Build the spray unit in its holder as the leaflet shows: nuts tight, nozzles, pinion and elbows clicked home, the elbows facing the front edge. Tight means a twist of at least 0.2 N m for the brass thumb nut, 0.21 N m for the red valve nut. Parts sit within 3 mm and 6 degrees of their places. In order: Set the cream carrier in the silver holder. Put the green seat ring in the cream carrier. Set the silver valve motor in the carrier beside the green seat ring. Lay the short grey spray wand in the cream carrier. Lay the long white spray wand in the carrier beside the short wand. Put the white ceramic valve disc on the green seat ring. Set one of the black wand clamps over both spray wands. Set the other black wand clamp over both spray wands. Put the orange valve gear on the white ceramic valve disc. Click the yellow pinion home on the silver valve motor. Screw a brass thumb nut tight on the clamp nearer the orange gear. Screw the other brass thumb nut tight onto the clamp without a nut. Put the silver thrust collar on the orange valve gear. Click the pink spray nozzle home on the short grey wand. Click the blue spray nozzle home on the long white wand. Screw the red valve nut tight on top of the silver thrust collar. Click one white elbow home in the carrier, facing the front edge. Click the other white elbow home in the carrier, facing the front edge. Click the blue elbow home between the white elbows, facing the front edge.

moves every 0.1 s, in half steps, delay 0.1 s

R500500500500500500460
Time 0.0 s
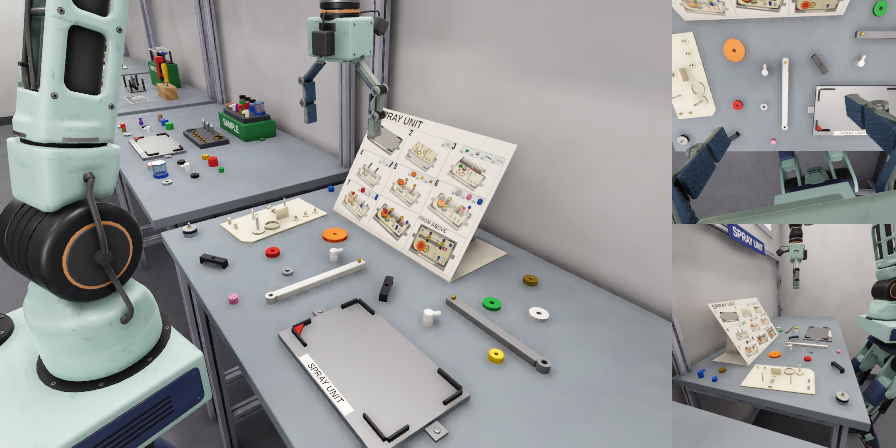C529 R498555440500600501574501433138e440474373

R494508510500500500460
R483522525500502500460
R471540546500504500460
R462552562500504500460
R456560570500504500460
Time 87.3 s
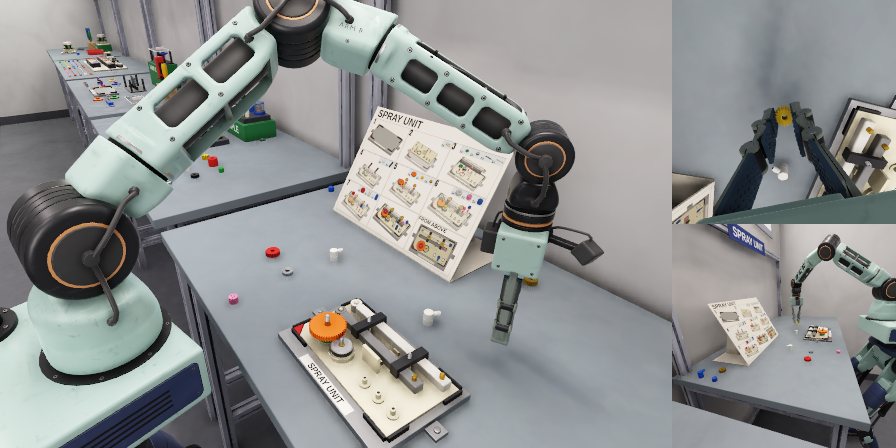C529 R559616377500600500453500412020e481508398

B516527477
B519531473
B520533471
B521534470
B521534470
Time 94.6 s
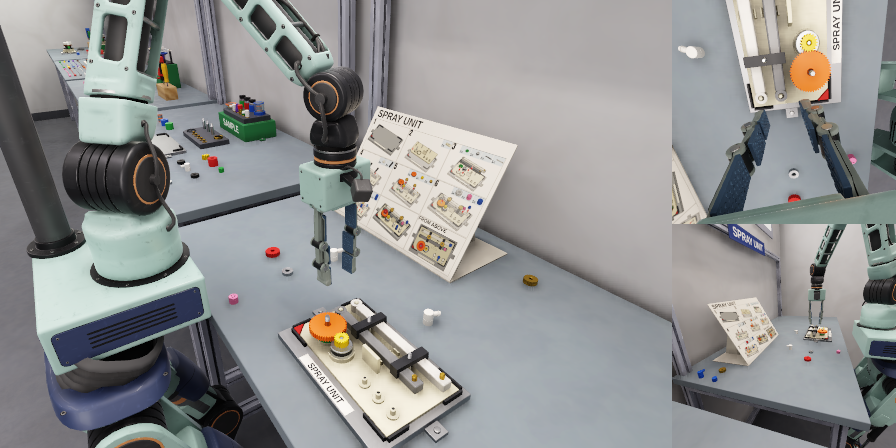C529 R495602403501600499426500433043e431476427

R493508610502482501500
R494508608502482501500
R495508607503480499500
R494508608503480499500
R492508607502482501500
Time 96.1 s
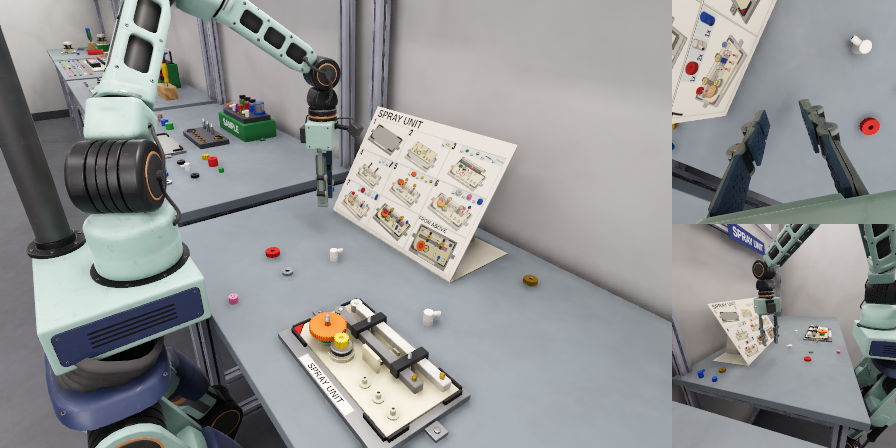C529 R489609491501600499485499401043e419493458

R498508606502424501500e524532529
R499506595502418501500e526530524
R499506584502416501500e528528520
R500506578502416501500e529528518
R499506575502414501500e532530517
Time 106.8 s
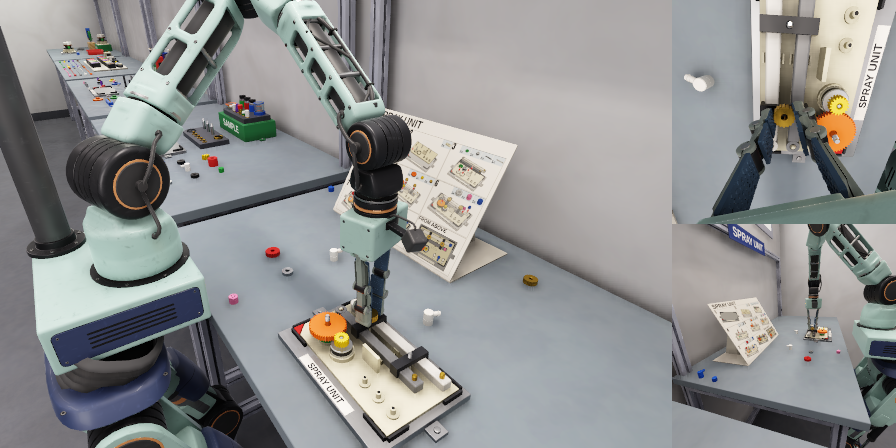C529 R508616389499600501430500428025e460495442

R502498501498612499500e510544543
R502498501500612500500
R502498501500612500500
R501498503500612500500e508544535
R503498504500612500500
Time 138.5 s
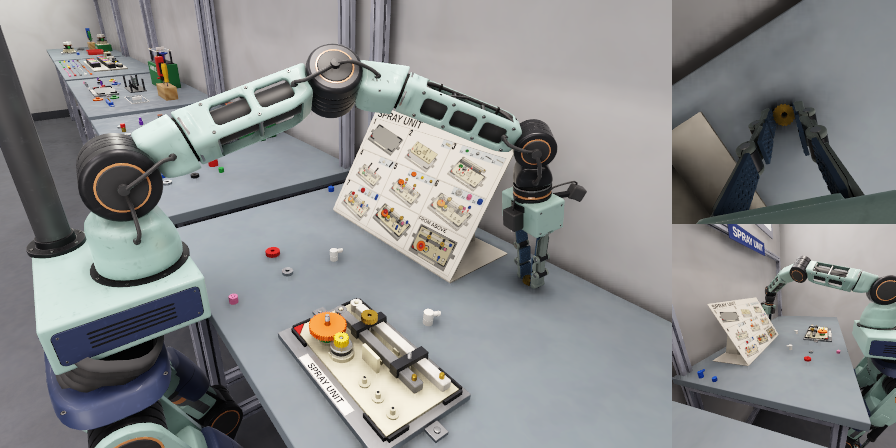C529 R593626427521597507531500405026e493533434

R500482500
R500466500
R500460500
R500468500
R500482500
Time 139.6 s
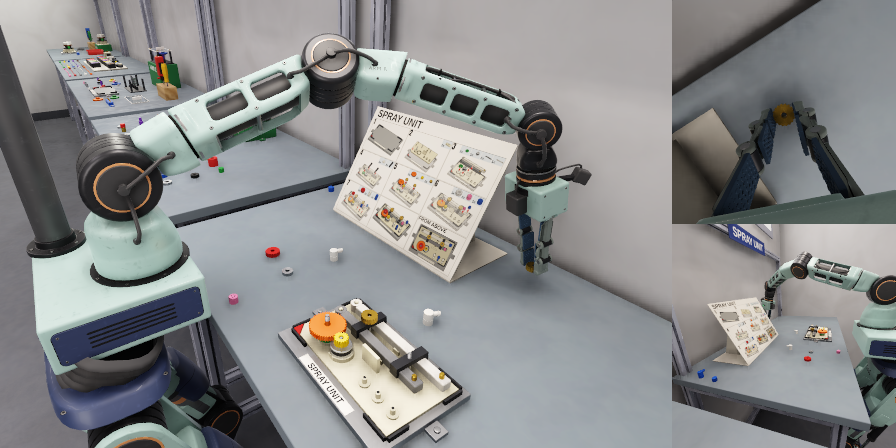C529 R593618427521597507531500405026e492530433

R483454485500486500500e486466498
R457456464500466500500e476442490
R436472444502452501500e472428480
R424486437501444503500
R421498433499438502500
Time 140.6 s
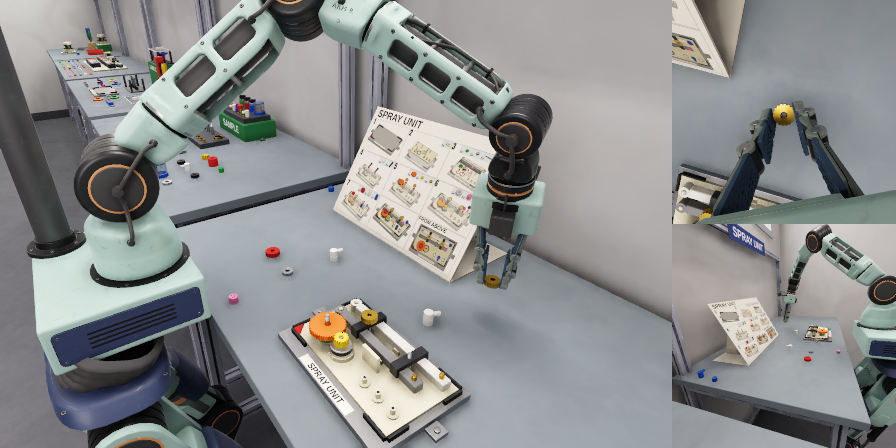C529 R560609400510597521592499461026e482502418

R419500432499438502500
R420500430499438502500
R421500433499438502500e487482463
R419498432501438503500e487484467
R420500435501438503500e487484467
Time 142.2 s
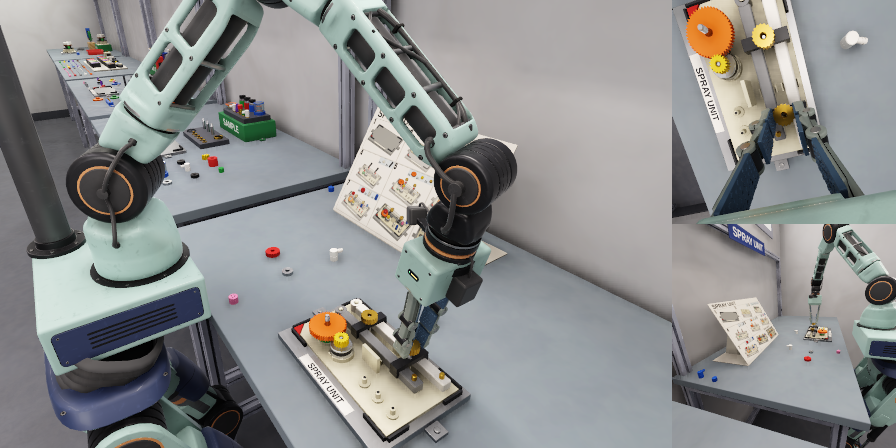C529 R522613367488597519584500554026e475492397

R500508500e497498488
R502510501e501502494
R500510500
hold
R500504500
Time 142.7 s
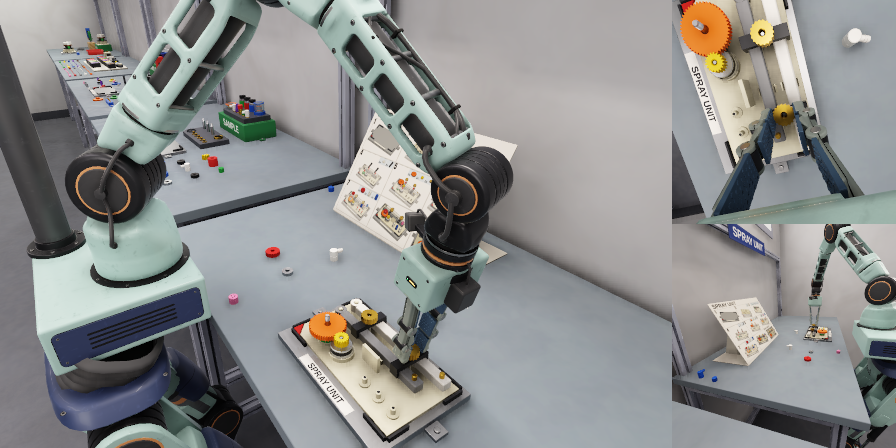C529 R522615367489598519584499554026e474492394

hold
hold
R500504500500500500512
hold
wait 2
R499500502494500495500
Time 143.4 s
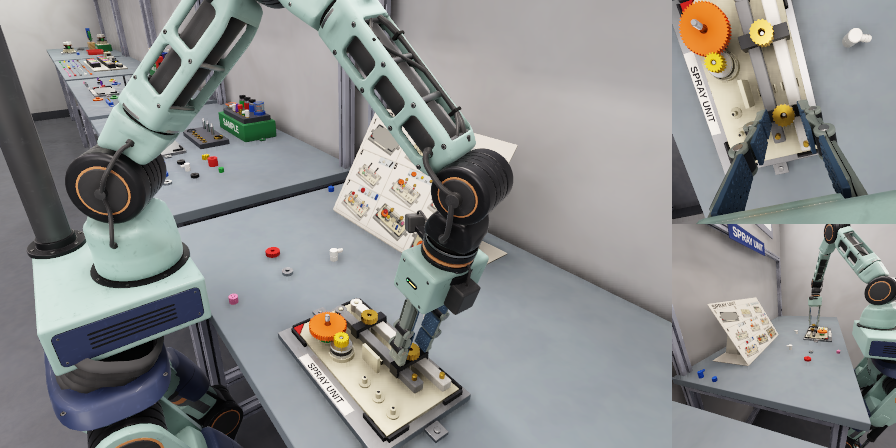C529 R522615367489597519584499554038e475492394

R499500502481500489500
R498500504474500485500
R497500505476500486500
R499500502483500489462
R500500500
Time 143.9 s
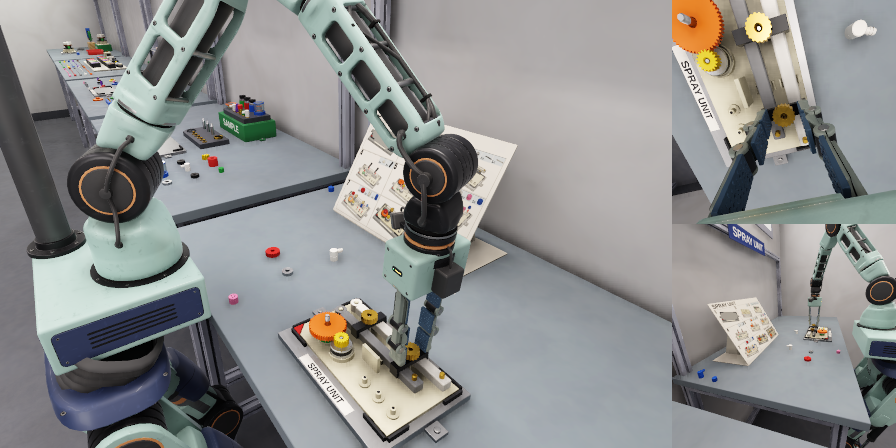C529 R522616368498600504584499554038e468487401

hold
hold
hold
hold
hold
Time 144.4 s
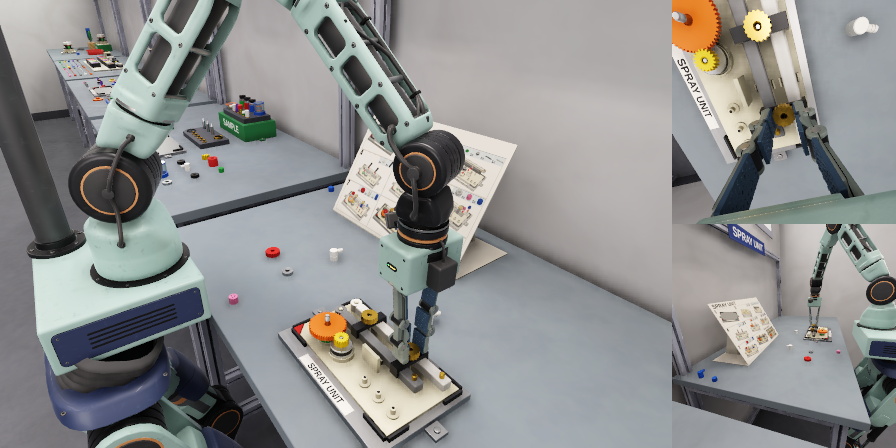C529 R522615368500600501584499554026e467486402

R500502500
R500504500497526501500
R500504500497572501500
R500504500500606500500e515514538
R500504500500616500500
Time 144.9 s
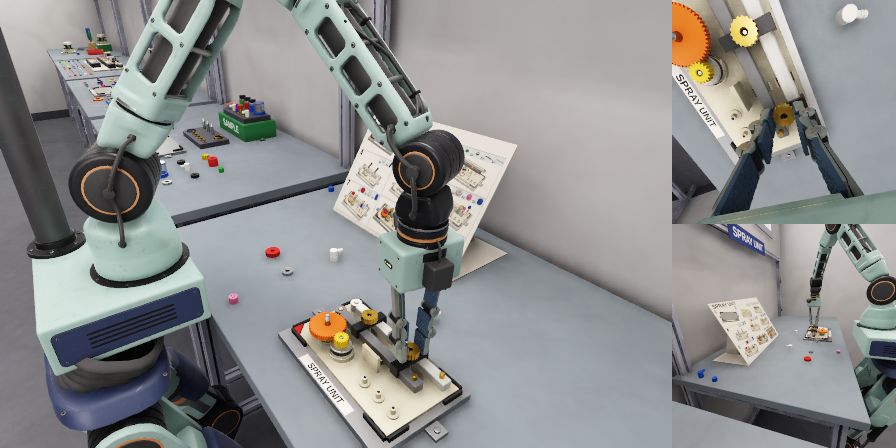C529 R522615368500600500595500532026e467486404

R500504500497618501500
R500504500497620501500
R502504501499618502500e517524544
R502504501500618500500
R502504501498618499500e518528546
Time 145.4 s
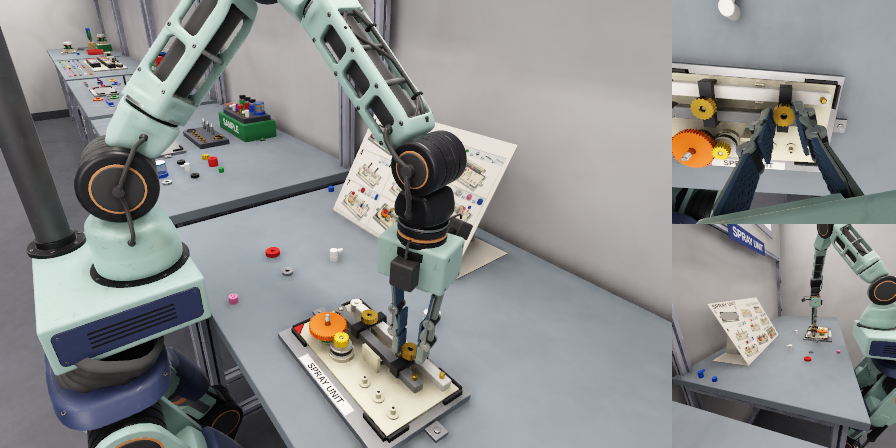C529 R522616368500600500572500431026e471491415

R502504501500618500500
R502504501499618502500e518534546
R502502501497618501500
R502502501498620499500e517538544
R502502501498618499500
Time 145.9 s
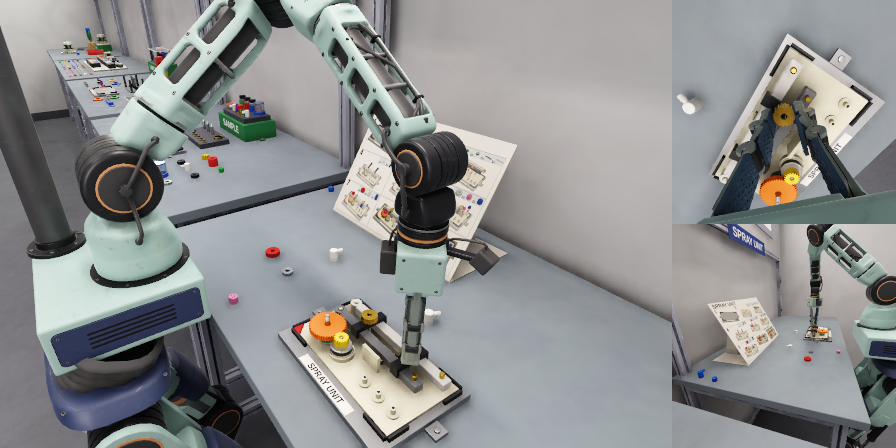C529 R521616368500600500472500404026e475498426

R502502501498618499500e518542542
R502502501500618500500
R502502501499616502500
R502502501497616501500e513544533
R502502501498618499500
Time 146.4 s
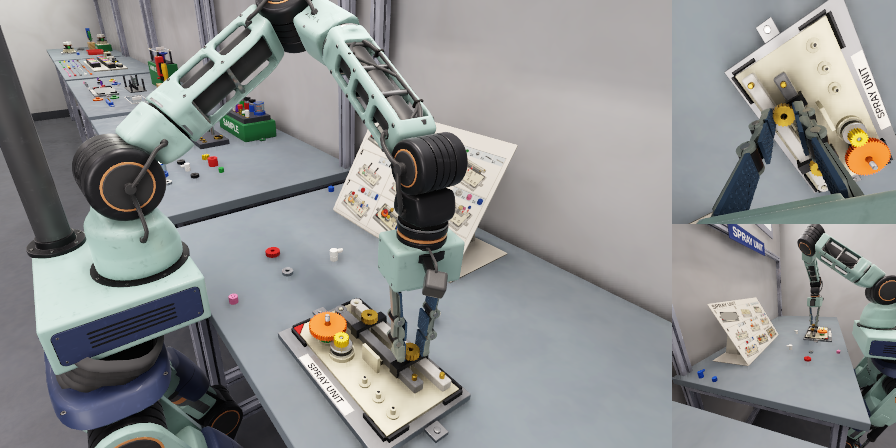C529 R521616368500600501402500482026e479508436

R502502501500618500500e513546528
R502502501500616500500
R502502501500616500500
R502502501500616500500e513540520
R502502501500616500500
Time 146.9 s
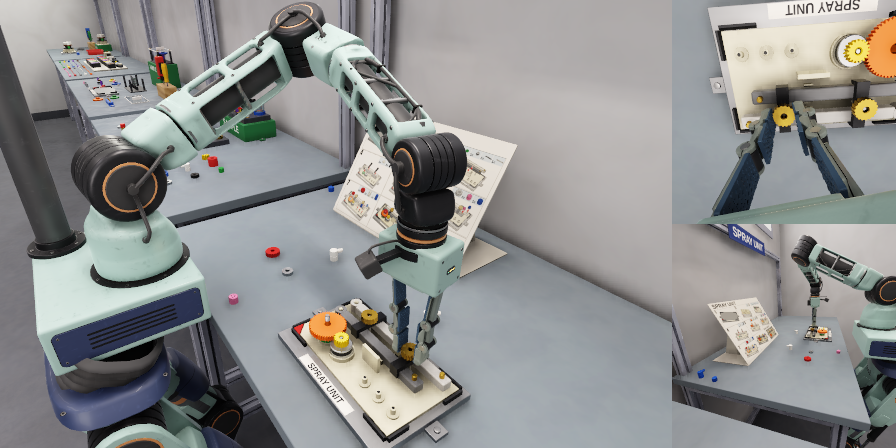C529 R521616368500600500439500579026e482519442

R502502501500618500500e510540516
R502502501500618500500
R504502502500616500500
R504504502500616500500e507536512
R504504502500590500500
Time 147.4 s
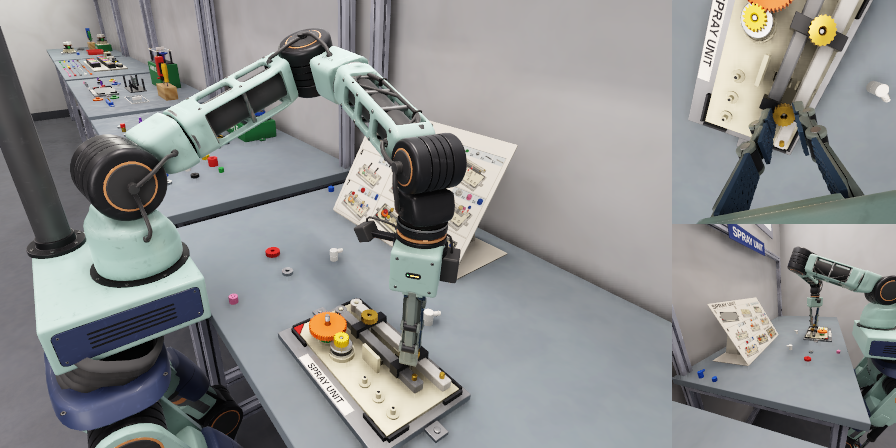C529 R521616367500600500543500590026e484528446

R504502502500546500500
hold
hold
R504502502500498500511
hold
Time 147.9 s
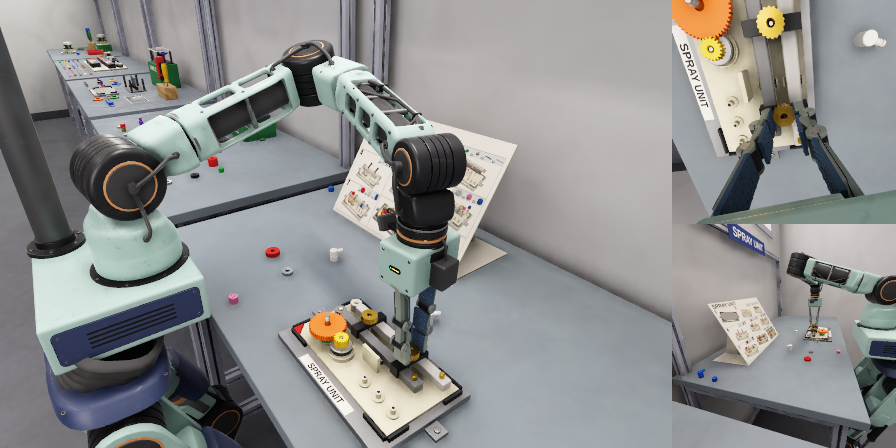C529 R521616367500600500576500565026e485532448

hold
hold
R498500499500492500500
R498500499500450500500
R498500499500406500500e495476493
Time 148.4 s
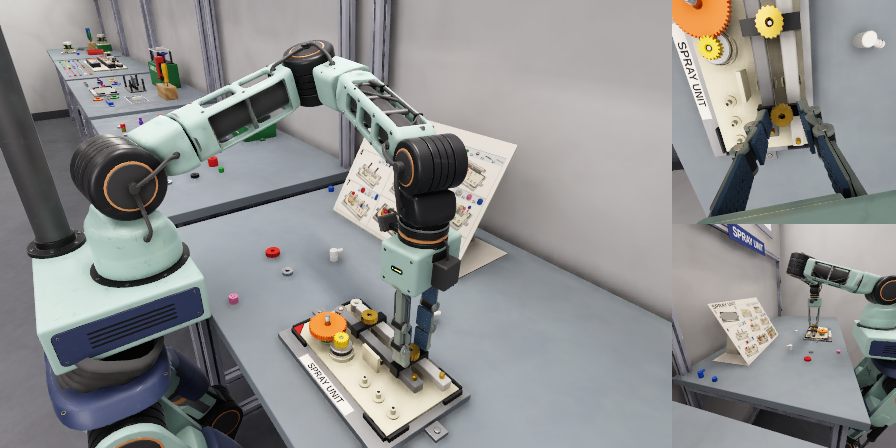C529 R522617368500600500574500567037e485532448

R500500500500386500500
R500500500500382500500e494470490
R500498500500380500500
R498498499500380500500e491466487
R500500500500380500500
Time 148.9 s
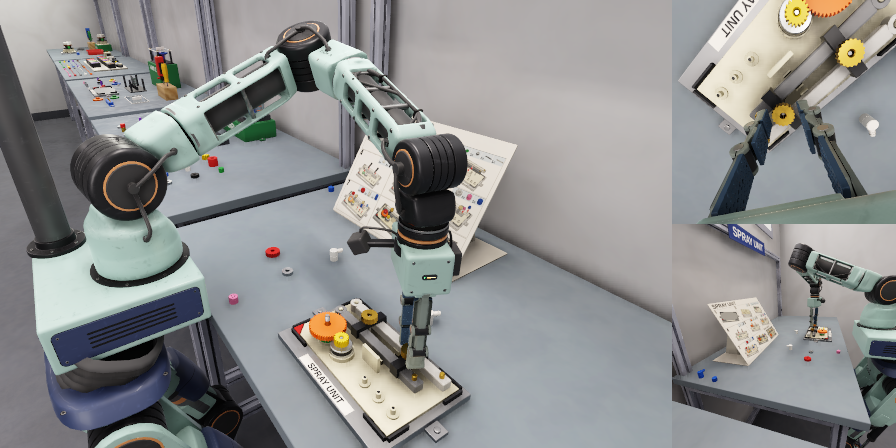C529 R522617368500600500482500598037e483524445

R500500500500382500500e490466484
R500498500500380500500
R500500500500380500500
R500500500500380500500e489462477
R500498500500380500500
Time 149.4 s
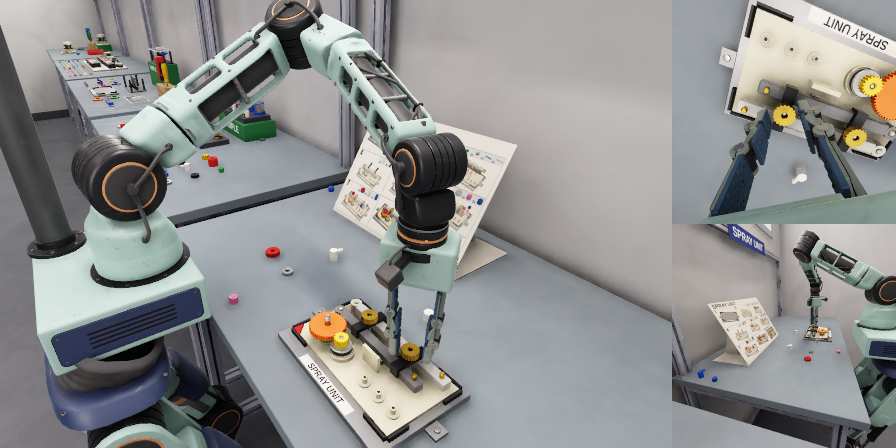C529 R522616368500600500404500527037e480513439

R500498500499382502500
R498500499500380500500e486464469
R498500499500380500500
R500500500500380500500
R500498500500382500500e487466463
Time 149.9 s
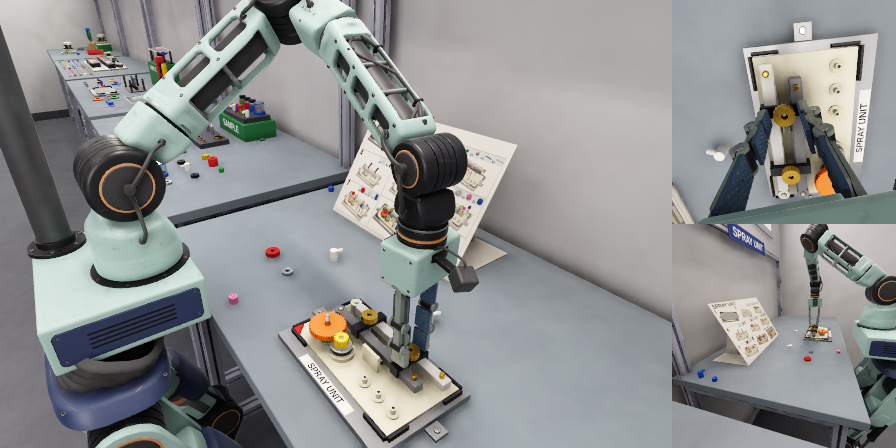C529 R522616368500600500434500425037e476503431

R500500500500382500500
R500500500499380502500
R498498499499380502500e486472460
R500498500502380501500
R500500500502390501463e488478461
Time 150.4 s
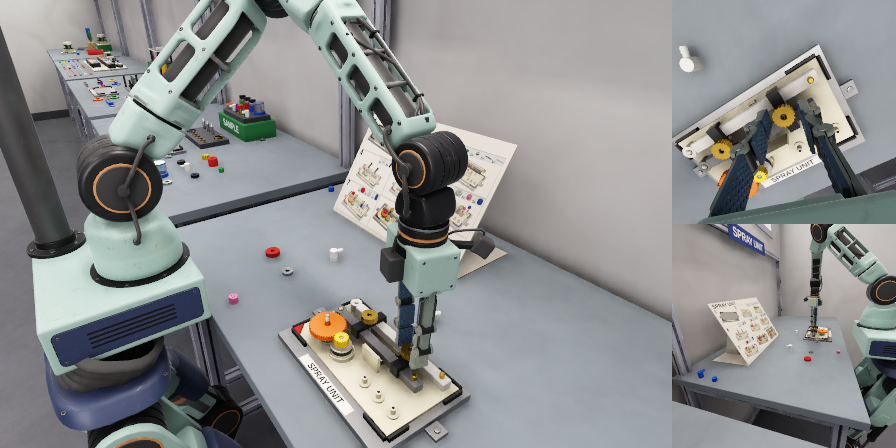C529 R522616368500600499539500408037e472494420

R501500498500432500500
R500500500500476500500
R500500500
hold
hold
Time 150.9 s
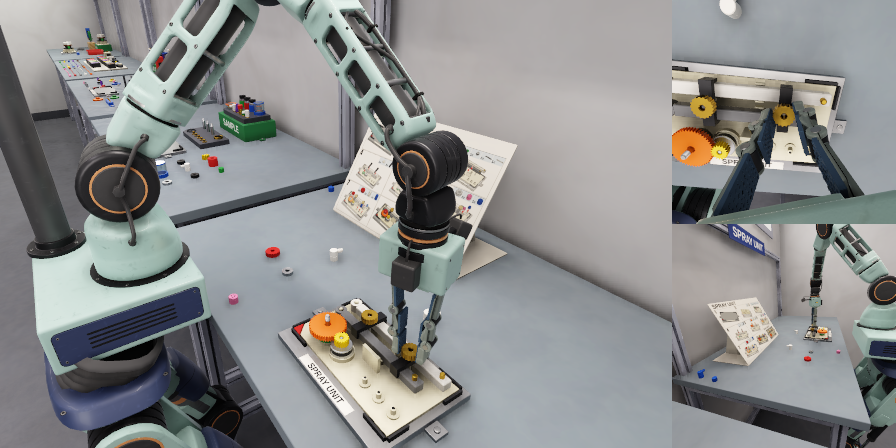C529 R522616368500600500581500441026e471491415

R500500500500508500500
R500500500500550500500
R500500500500594500500e511520537
R500500500498614499500
R500500500498618499500
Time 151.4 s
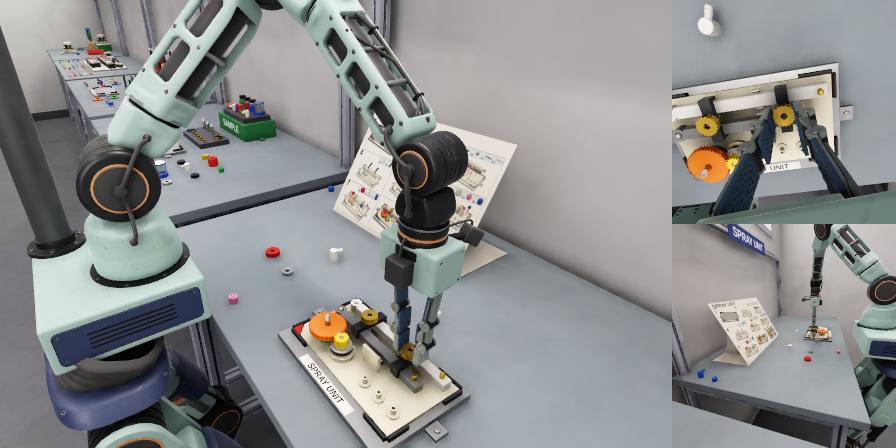C529 R522616368500600500554500416025e472493418

R500500500498620499500e516534545
R500500500498620499500
R502500501498618499500
R502500501497620501500e517540544
R502500501499620502500
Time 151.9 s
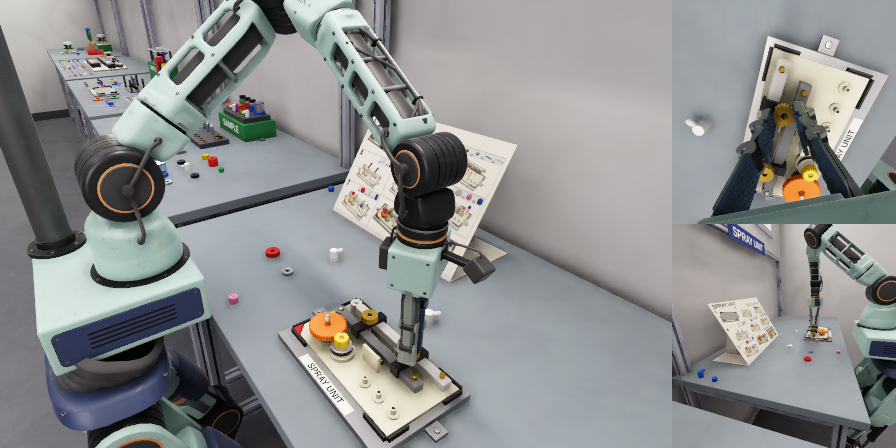C529 R521616368500600500448501415025e476501429

R502500501497618501500e515544538
R502500501498618499500
R502500501498620499500e513544533
R502500501500620500500
R502500501500620500500e514544527
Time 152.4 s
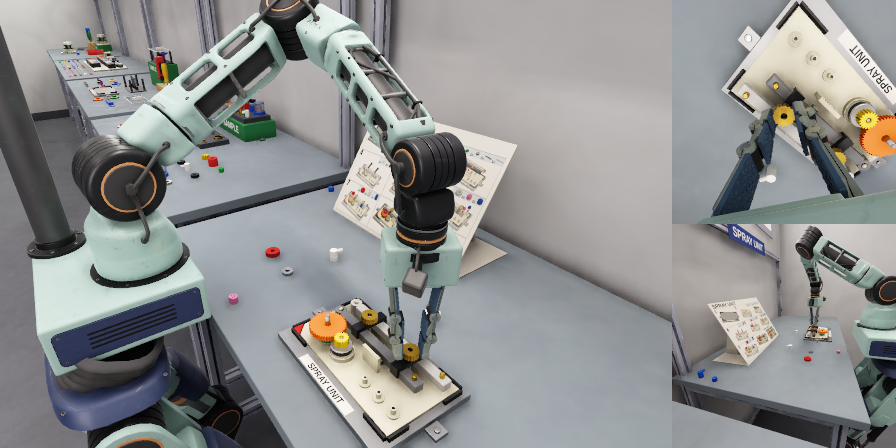C529 R521616368500600500400500510025e480512438

R502500501500620500500
R502500501500618500500e510540520
R502500501500618500500
R502500501500620500500e510538516
R502500501500620500500
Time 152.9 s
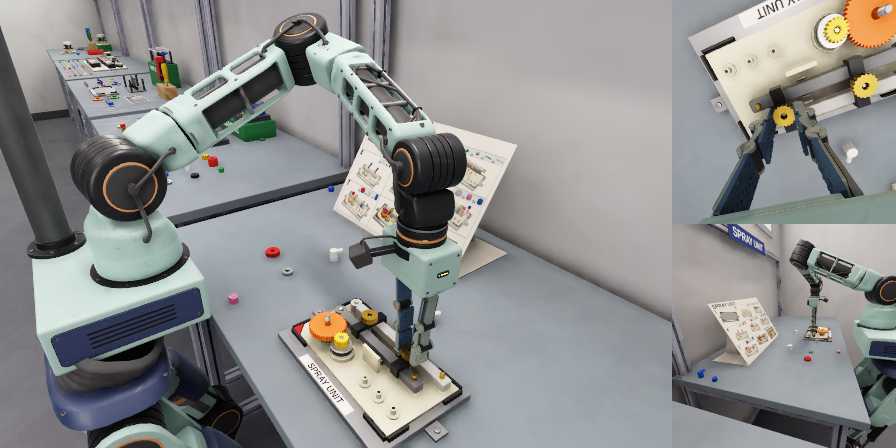C529 R521616367500600500466500594025e483523444

R502500501500620500500e507534512
R502500501500620500500
R502500501500610500500e506530510
R502500501500570500500
R502500501500526500500
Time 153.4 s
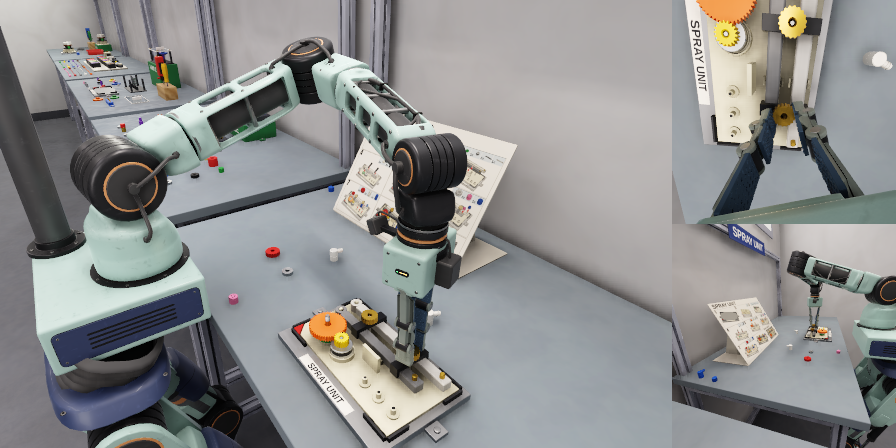C529 R521616367500600500568500574025e485532447

hold
hold
R502500501500498500512
hold
hold
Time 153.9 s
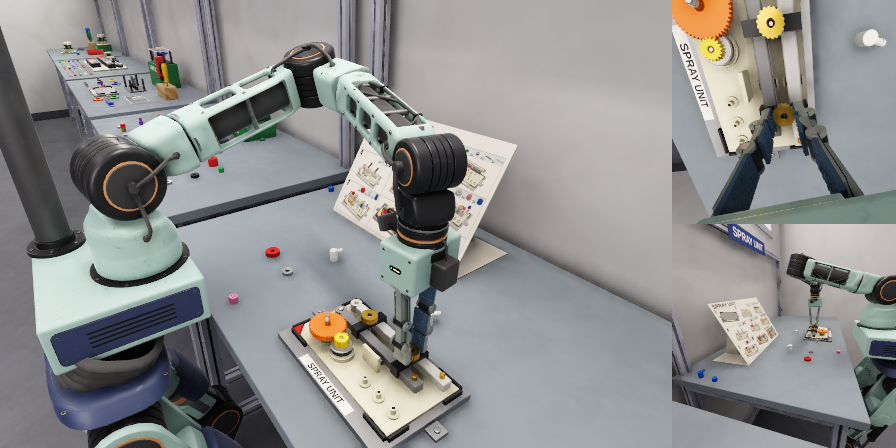C529 R521616367500600500576500565026e485533448

hold
R498500499500492500500
R498500499500450500500
R498500499500406500500e494476495
R497500501500386500500
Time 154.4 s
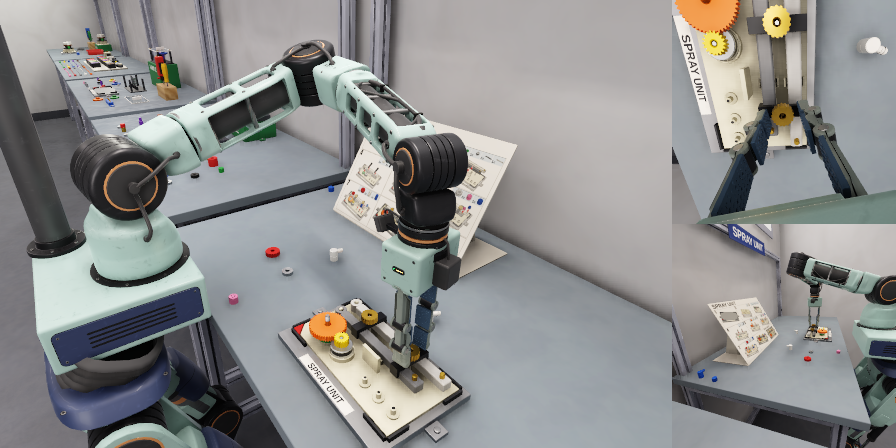C529 R522616368500600500564500577038e485531447

R500500500500380500500e492468489
R500500500500380500500
R500500500500380500500e493468488
R500500500500382500500
R500500500500380500500e491464482
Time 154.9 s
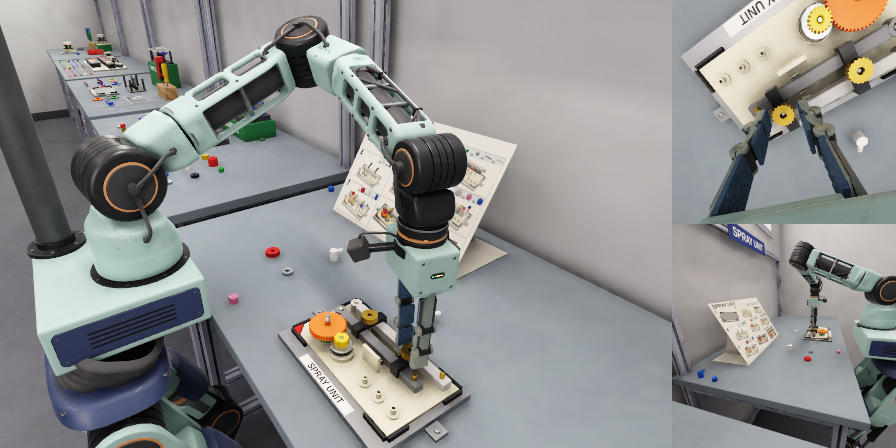C529 R521616368500600500461500592038e483522444

R500500500500380500500
R500498500500380500500e490464480
R500498500500382500500
R500500500500382500500
R500500500500380500500e487462472
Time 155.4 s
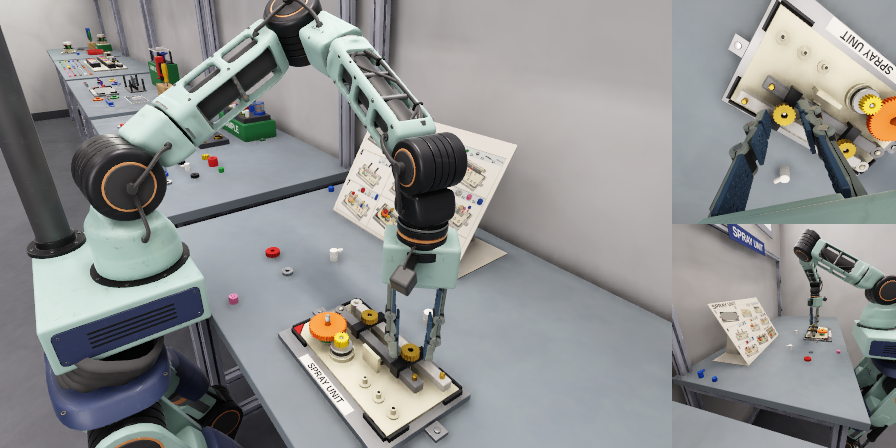C529 R522616368500600500400500505038e480512439

R500500500500382500500
R500500500499380502500
R498498499500380500500e485464466
R500500500500382500500
R500500500500382500500
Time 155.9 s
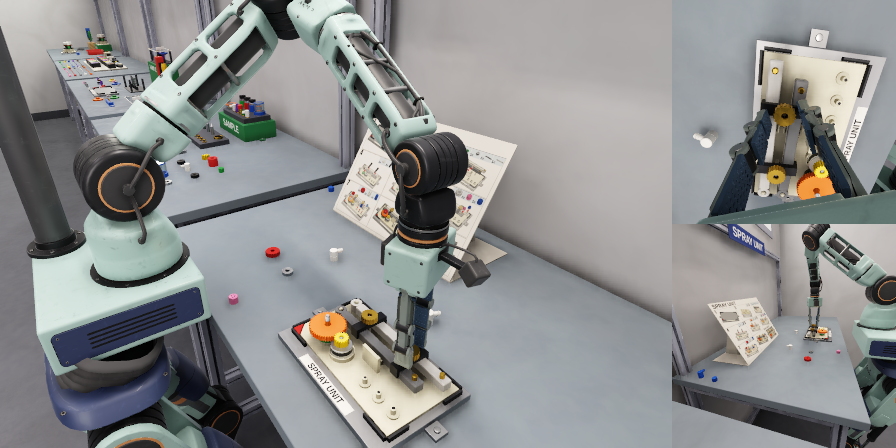C529 R522616368500600500453500412038e476501430

R501500498500382500500e486468460
R498500499500380500500
R499500502501380503500
R500498500502390501463e487478463
R501500498500432500500
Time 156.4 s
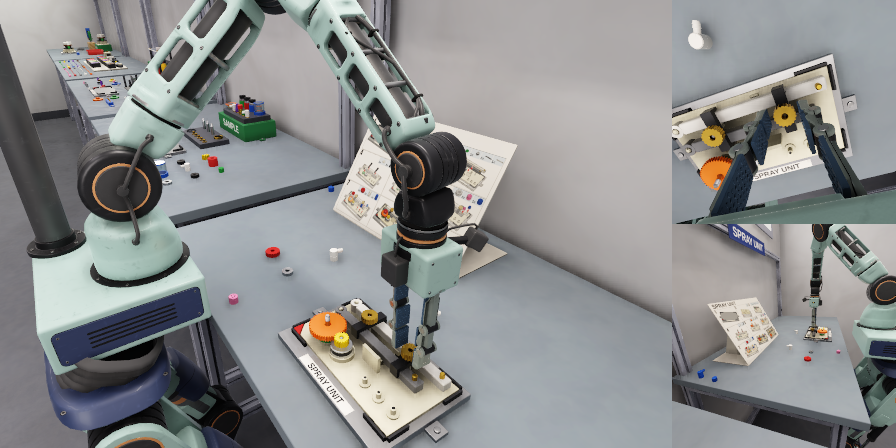C529 R521616368500600500550500413038e472492418

R500500500500476500500
hold
hold
hold
R500500500500508500500
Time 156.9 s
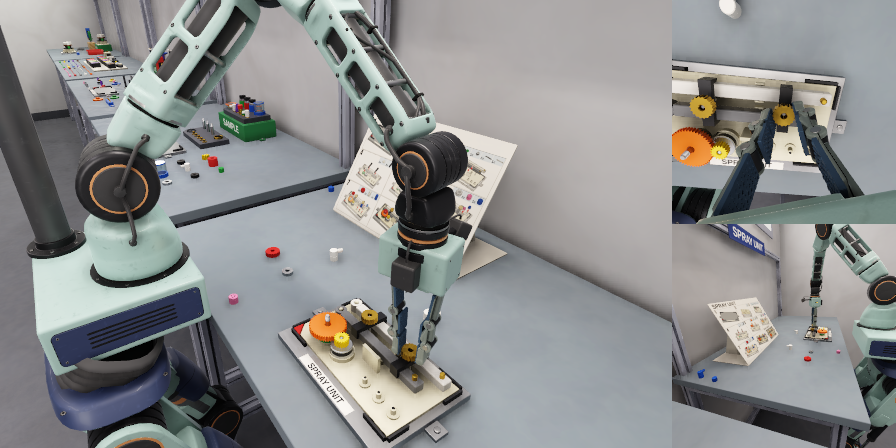C529 R522616368500600500581500441026e471491415

R500500500500550500500
R500500500498596499500
R500500500498616499500e514528545
R502500501498618499500
R502500501498620499500e516534545
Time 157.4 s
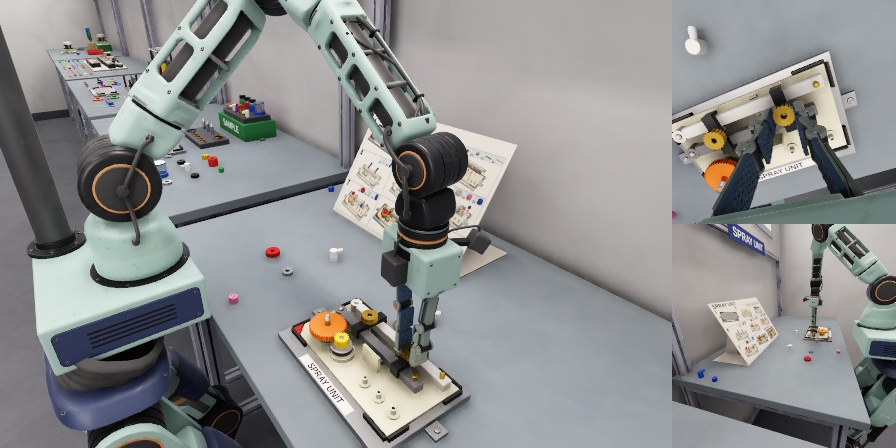C529 R522616368500600500544500410026e473495421

R502500501498620499500
R502500501498620499500e517538544
R502500501497618501500
R502500501497620501500
R500500500498620499500e513542537
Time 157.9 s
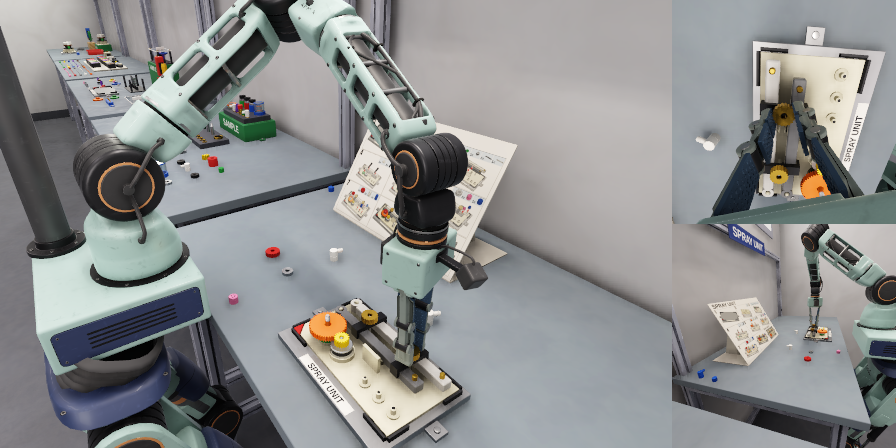C529 R521616368500600501439501421026e477504432

R500500500498618499500
R502500501499620502500e513546533
R502500501499620502500
R500500500499620502500e513542524
R500500500500620500500
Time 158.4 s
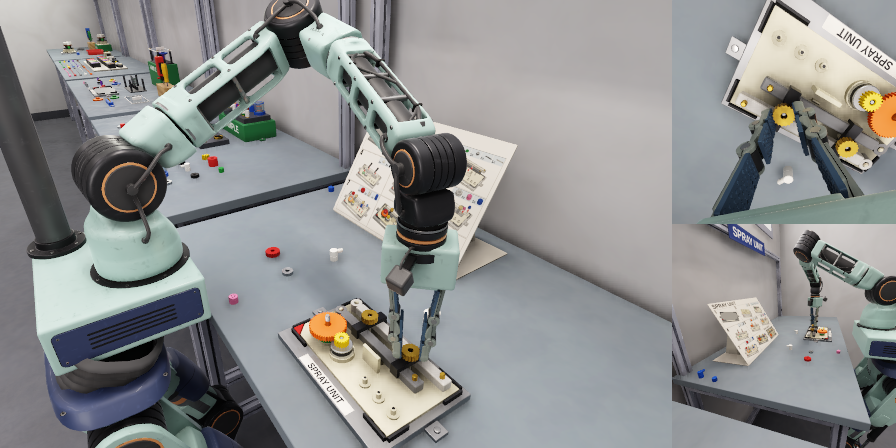C529 R521616368500600500402500521026e481515440

R500500500500620500500e511540519
R500500500500620500500
R500500500500620500500e510538516
R500500500500618500500
R500500500500620500500e507534512
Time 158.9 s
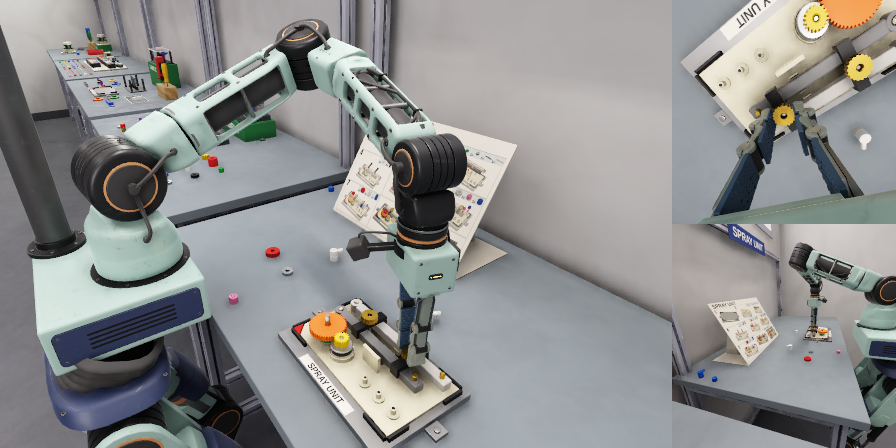C529 R521616367500600500487500599026e483525445

R500502500500620500500
R499502502500612500500e506532510
R499502502500570500500
R499502502500526500500
hold
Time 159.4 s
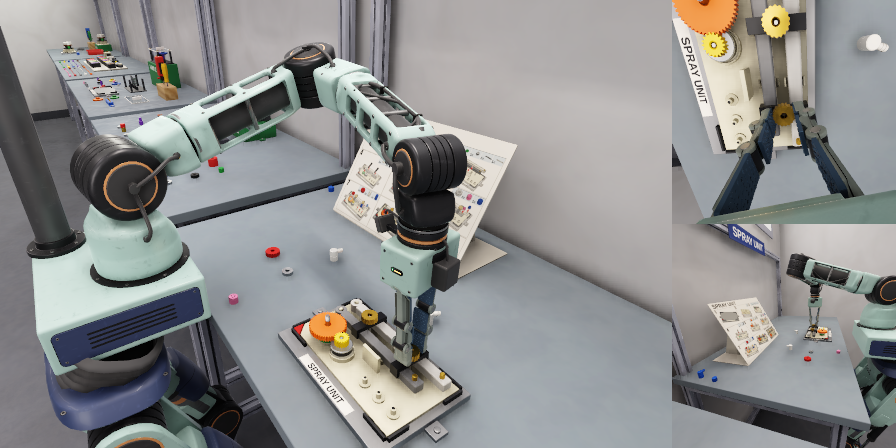C529 R521617367500600500573500569026e485533448

hold
R499502502500498500512
hold
hold
hold
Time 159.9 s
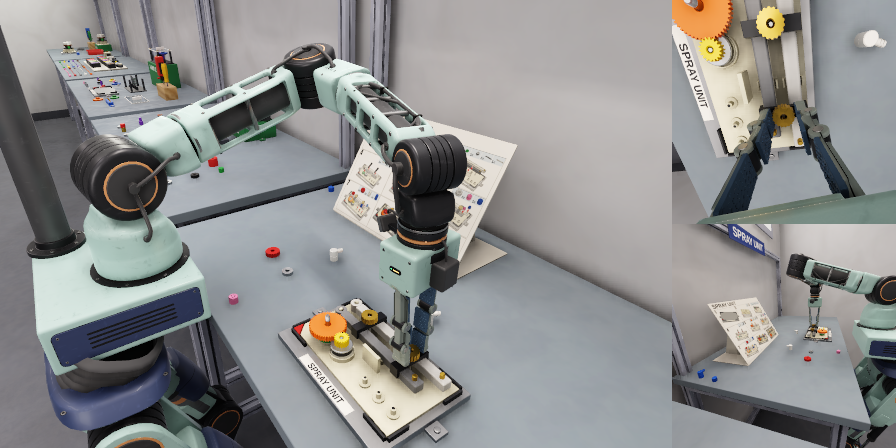C529 R521617368500600500576500565030e485533448

R501500498500492500500
R501498498500450500500
R500498500500406500500e495476493
R500500500500384500500
R500500500500380500500e494470490
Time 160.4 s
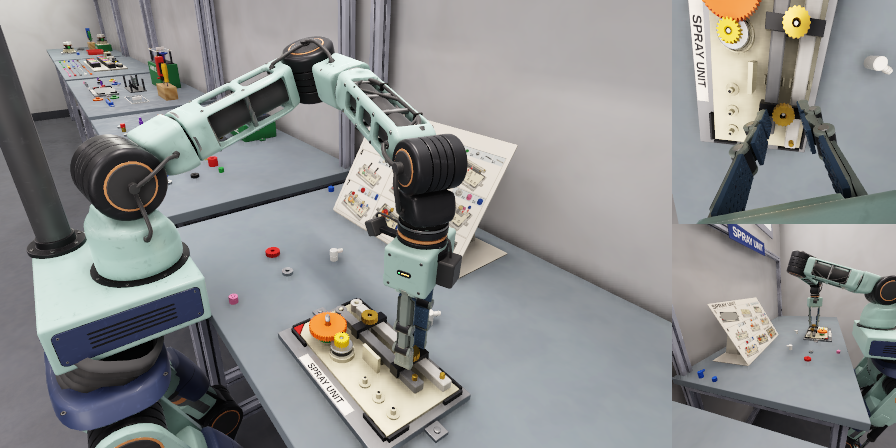C529 R521617367500600500548500588038e484530447

R500498500500380500500
R500500500500382500500e493468488
R500500500500380500500
R500500500500380500500e490464484
R500500500500382500500
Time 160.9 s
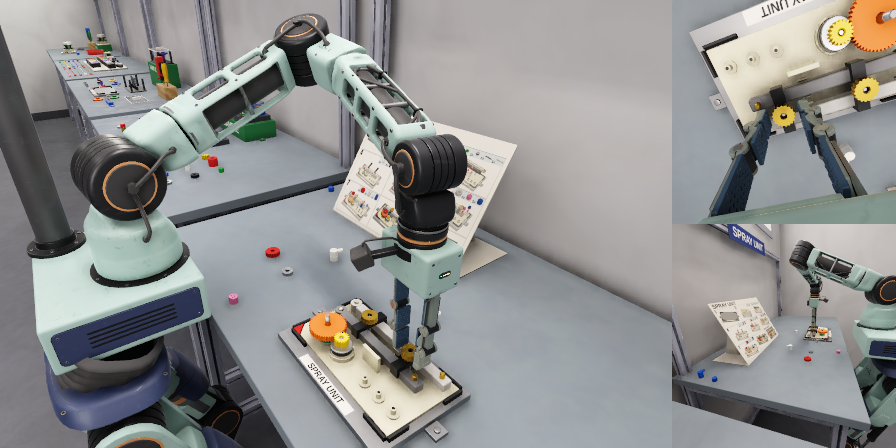C529 R522617368500600500441500581038e482521443

R500500500500380500500e490464480
R500498500500380500500
R500498500500382500500e487462476
R500500500500380500500
R500500500500380500500
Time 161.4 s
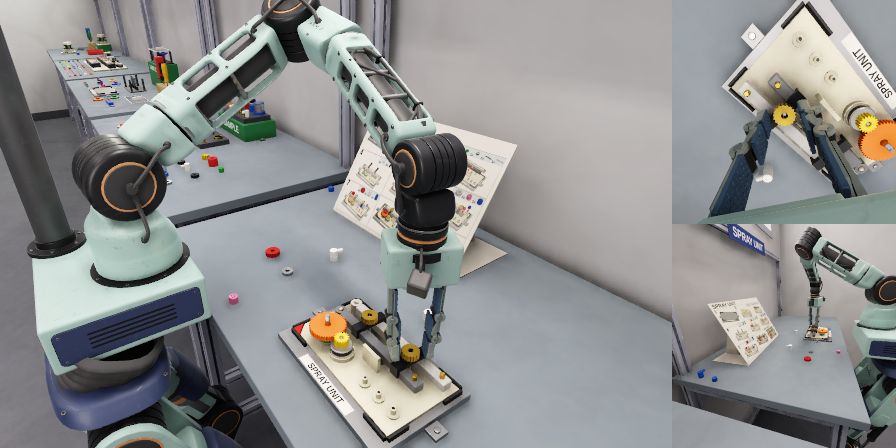C529 R522616368500600500400500493038e479510437

R498498499499382502500e488464470
R498500499499382502500
R502500501500382500500e486466464
R500500500502382501500
R500500500502382501500e486468460
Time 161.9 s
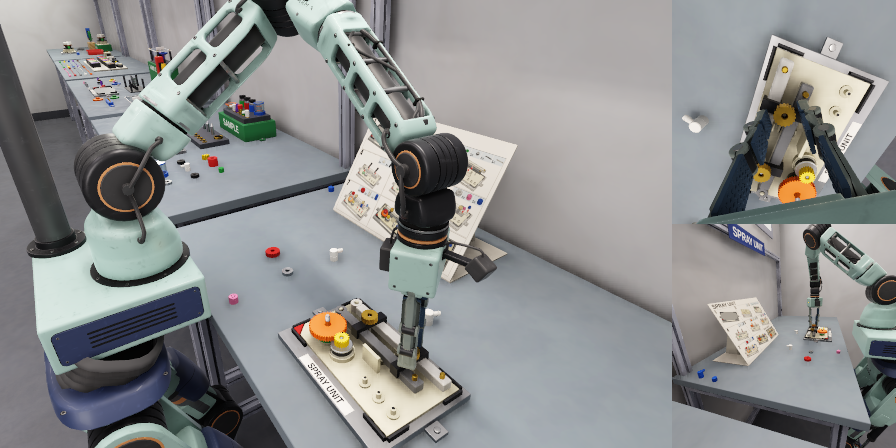C529 R522616368500600500473500404038e476500428

R500500500500382500500
R500500500500382500500e483472461
R500498500500388500463
R500498500500430500500
R500500500500474500500
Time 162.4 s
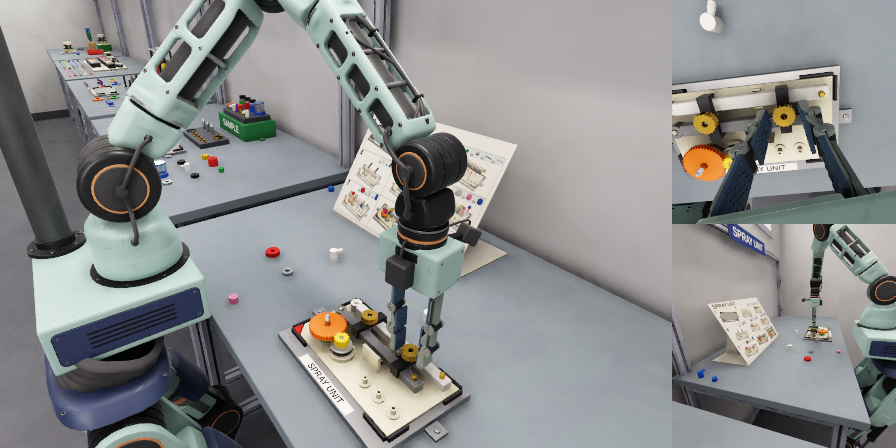C529 R522616368500600500573500432037e472492417

hold
hold
hold
R500502500500510500500
R500502500500550500500e509514522
